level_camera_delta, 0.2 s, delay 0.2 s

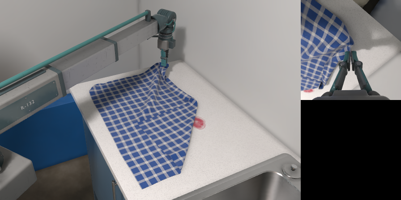R 74 745 1372, 0 100 -1, 47 1 88, 2. Base. Camera 1726, 0 58 82, 100 -1 0

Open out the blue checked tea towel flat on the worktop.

R508546522501488500499 B500500500
